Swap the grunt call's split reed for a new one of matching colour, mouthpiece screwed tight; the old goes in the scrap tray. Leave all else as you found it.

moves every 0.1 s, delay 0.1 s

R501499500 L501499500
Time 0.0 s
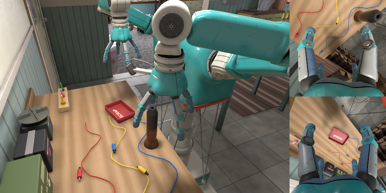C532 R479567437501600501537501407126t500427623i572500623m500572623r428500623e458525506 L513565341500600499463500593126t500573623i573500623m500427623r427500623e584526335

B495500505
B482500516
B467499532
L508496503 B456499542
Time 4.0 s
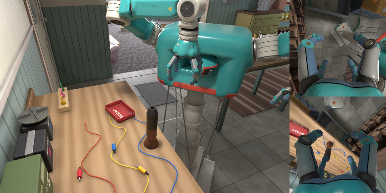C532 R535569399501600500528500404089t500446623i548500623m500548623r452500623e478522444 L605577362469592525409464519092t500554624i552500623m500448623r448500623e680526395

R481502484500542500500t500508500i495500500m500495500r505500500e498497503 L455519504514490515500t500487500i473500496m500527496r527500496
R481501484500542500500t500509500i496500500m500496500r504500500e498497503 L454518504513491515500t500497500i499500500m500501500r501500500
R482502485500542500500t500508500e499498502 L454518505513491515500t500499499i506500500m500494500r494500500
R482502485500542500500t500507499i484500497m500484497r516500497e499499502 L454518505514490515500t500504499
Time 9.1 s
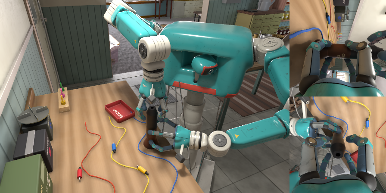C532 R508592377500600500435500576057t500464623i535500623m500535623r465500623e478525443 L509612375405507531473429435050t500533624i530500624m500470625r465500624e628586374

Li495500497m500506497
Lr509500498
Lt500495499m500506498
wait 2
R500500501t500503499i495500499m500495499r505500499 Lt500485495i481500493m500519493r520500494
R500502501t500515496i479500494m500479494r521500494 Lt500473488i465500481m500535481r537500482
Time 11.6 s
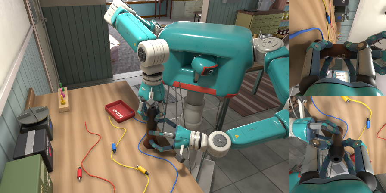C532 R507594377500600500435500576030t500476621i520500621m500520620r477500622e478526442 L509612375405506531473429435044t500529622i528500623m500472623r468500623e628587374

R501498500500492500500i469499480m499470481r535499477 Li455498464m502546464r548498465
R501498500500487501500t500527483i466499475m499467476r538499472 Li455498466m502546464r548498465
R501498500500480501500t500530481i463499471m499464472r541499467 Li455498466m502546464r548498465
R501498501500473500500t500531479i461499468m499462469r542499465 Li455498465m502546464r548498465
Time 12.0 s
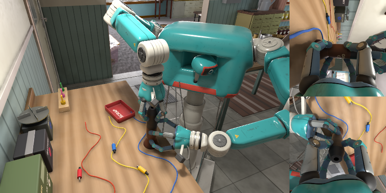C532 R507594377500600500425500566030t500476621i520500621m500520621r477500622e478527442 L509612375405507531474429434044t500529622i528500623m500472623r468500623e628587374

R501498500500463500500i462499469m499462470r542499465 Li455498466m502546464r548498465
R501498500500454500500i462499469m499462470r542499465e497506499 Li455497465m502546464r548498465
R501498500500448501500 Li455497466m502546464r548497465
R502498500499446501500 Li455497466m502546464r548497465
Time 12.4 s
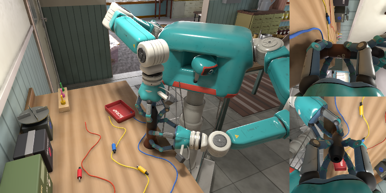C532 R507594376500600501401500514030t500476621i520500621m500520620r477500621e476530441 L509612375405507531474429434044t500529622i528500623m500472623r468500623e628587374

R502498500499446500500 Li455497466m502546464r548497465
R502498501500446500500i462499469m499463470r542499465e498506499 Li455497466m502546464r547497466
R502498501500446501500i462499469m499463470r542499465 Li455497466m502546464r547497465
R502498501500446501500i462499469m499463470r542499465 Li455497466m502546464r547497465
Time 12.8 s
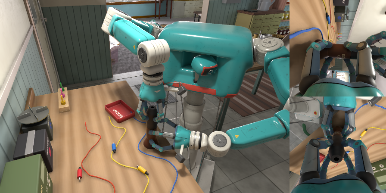C532 R508594376500600500421500439030t500476621i520500621m500520620r477500621e475533441 L509612375405507531473429435044t500529622i528500623m500472623r468500623e628587374

R502498501500446500500i462498469m498463470r542499465 Lt500466479i455497466m502546464r547497466
R502498501500446500500i462498469m498463470r542499464e497506500 Li455497466m502546464r547497466
R502498502499446500500i462498469m498463470r542498464 Li455497466m502546464r547497466
R502498502499446500500i462498469m498463470r542498464e497504500 Li455497466m502546464r547497466
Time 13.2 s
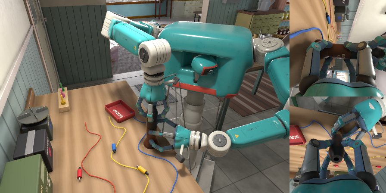C532 R508594376500600500488500401030t500476621i520500621m500520620r477500621e474536440 L509612375405507531473429435044t500529622i528500623m500472623r468500623e628587374

R501498502500446500500i462498469m498463470r542498464 Li455497466m502546464r547497466
R501498502500446501500i462498469m498463470r542498464 Li455497466m502546464r547497466
R501498502500446500500i462498469m498463470r542498464e497504501 Li455497466m502546464r547497466
R500498503500446500500i462498469m498463470r542498464 Li455497466m502546464r547497466
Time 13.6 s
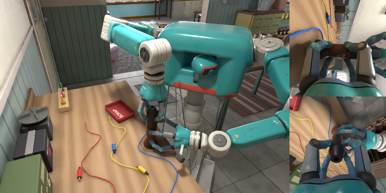C532 R509594377500600500563500422030t500476621i520500621m500520620r477500621e473539440 L509612375405507531473429435044t500529622i528500623m500472623r468500623e628587374

R500498503500446500500i462498469m498463470r542498464 Li455497466m502546464r547497466
R500498502500446500500i462498469m498463470r542498464 Li455497466m502546464r547497466
R500498502500446501500i462498470m498463471r542498464e499502500 Li455496466m502546464r547497466
R500498502500446501500i462498470m498463471r542498464 Li455496466m503546464r547496466
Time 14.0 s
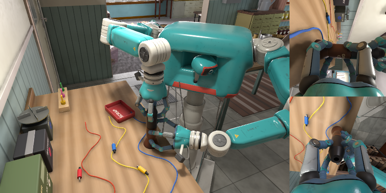C532 R508594377500600500599500490030t500476621i520500621m500520620r477500621e471541440 L509612375405507531473429435044t500529622i528500623m500472623r468500623e628587374

R500497502500446500500i462498470m498463471r542498464 Li455496466m503546464r547496466
R499498501500446500500t500531478i462498470m498463471r543498464 Li455496466m503546464r547496466
R499498501500446500500i462498470m498463471r543498464e499502500 Lt500466480i455496466m503546464r547496466
R499497501500446501500i462498470m497463471r543498463 Li455496465m503546463r547496466
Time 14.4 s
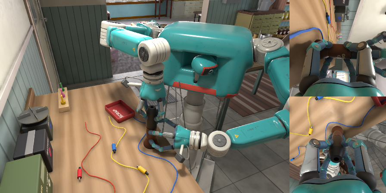C532 R508594377500600500577500564030t500476621i520500621m500520620r477500621e471543440 L509612375405507531473429434044t500529622i528500623m500472623r468500623e628587374

R499497501500446501500i462498470m497463471r543498463 Li455496466m503546464r547496466
R499498500500445500500i462497470m497463471r543498463 Li455496466m503546464r547496466
R500497500500451500500t500518491i478498488m498478488r526498485 Li455496467m503546464r547496467
R500497501500462501500t500499500i499500500m500499500r501500500 Li455496466m503546464r547496467
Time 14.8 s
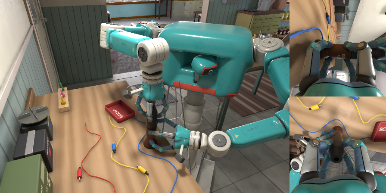C532 R507594377501600500508500600030t500476621i520500621m500520621r477500621e470545440 L509612375405507531473429434044t500529622i528500623m500472623r468500623e628587374

R500497501500475501500t500499500i501500500m500501500r499500500e501498500 Lt500467480i455496467m503546464r547496467
R500497501500488500500t500498500i502500500m500502500r498500500 Li455496467m503546464r547496467
Rt500498500i502500500m500503500r497500500 Li455496467m503546464r547496467
Rt500495500i507500500m500507500r495500500 Li455496466m503546463r547496466
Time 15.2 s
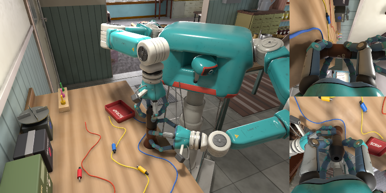C532 R507593377500600500478500598036t500473622i523500622m500523621r474500622e470545439 L509612375405507531473429435044t500529622i528500623m500472623r468500623e628587374

Rt500494501i508500501m500508501r494500501 Li455496466m503546463r546496466
Rt500496501i507500501m500507501 Li455496466m503546463r546496466
R501499500500506500500m500505501 Li455496467m503546464r546496467
R501499500499515500500i503500501m500503501 Li455495467m503546464r546496467
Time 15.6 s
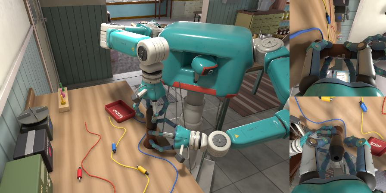C532 R507593377500600500479500598049t500468623i530500623m500530622r469500623e470545440 L509612375405507531473429434044t500529622i528500623m500472623r468500622e628587374

R501499501499528500500 Li455495467m503546464r546495467
R501499501500543500500 Li455495467m503546464r546495467
R501499500500553500500e502496500 Li455495467m503546464r546495467
R502499500500556500500 Li455495467m503546464r546495467
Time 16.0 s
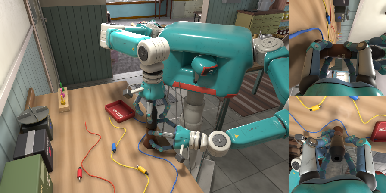C532 R508593377500600500528500596051t500467623i532500623m500532623r468500623e470545440 L509612375405507531473429434044t500529622i528500623m500472623r468500623e628587374

R502499501500556499500e501495501 Li455495467m503546464r546495467
R501500501500556499500 Li455495467m503546464r546495467
R501499500500556499500 Li455495467m503546464r546495467
R501499501500556499500e502494500 Lt500467481i455495467m503546464r546495467
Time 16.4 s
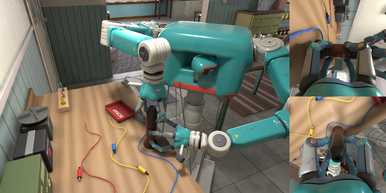C532 R508593377500600500589500545051t500467623i533500623m500532623r468500623e471543440 L509612375405507531473429434044t500529622i528500623m500472623r468500623e627587374

R500499501500556500500 Li455495467m503546464r546495467
R500498501500556500500 Li455495467m503546464r546495467
R500498501500556499500e501495501 Li455495467m504546464r546495467
R501498501499556499500 Li455495467m504546464r546495467
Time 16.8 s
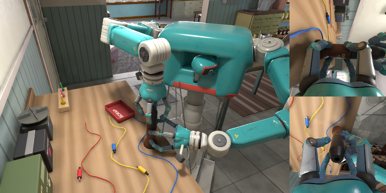C532 R508594377500600500594500465051t500467623i533500623m500532623r468500623e472541440 L509612375405507531473429434044t500529622i528500623m500472623r468500623e628587374

R501498501499556500500 Li455495467m504546464r546495468
R500499501500556499500e502493501 Li455495467m504546463r546495467
R500499501500556499500 Li455495467m504546463r546495467
R500498501500556499500 Li455495467m504546463r546495467
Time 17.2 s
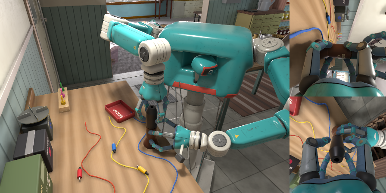C532 R508594377500600500538500407051t500467623i533500623m500532623r468500623e472538440 L509612375405507531473429434044t500529622i528500623m500472623r468500623e628587374

R501499501500556499500 Lt501468481i456494467m504546463r546495467
R500499500500556499500e503492501 Li456494467m504546463r546494467
R500498501500556499500 Li456494467m504546463r546494467
R501498501500556500500 Li456494467m504546463r545494467
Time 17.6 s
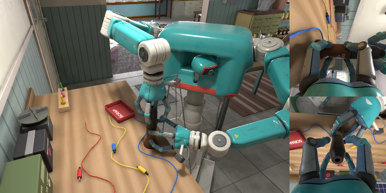C532 R508594376500600500458500409051t500467623i533500623m500532623r468500623e473535441 L509612375405507531473429434044t500529622i528500623m500472623r469500623e628587374

R501499501500556500500e504494501 Li456494467m504546463r545494467
R501498500499556499500 Li456494468m504546464r545494468
R500498501499556499500e504490502 Li456494467m504546463r545494468
R500498502500556499500 Li456494467m504546463r545494468
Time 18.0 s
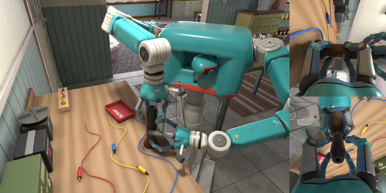C532 R508594377500600500405500470051t500467623i533500623m500532623r468500623e475532441 L509612375405507531473429434044t500529622i528500623m500472623r469500622e627587374

R501498501500556499500 Li456494467m504546463r545494468
R501499500500556499500e506492501 Li456494467m504546463r545494468
R500499501500551500500t500507500i491500500m500492500r508500500 Li456494467m504546463r545494468
R500498501500542500500t500511500i488500500m500488500r512500500 Li456494467m504546463r545494468
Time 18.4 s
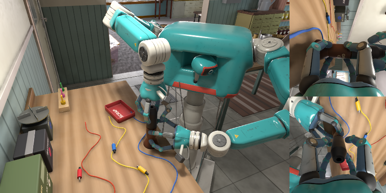C532 R508594377500600500413500549051t500468623i532500623m500532623r468500623e477529442 L509612375405507531473429434044t500529622i528500623m500472623r469500622e628587374

R500499501500528499500t500511500i487500500m500488500r512500500 Lt501468482i456494468m504546464r545494469
R500499501500513500500t500509501i494500500 Li456494468m504546464r545494469
R501499501500504500500t500507496i485500493m500486493r513500493 Li456494468m504546464r545494469
Rt500520487i467500478m500467479r531500479 Li456494468m504546464r545494469
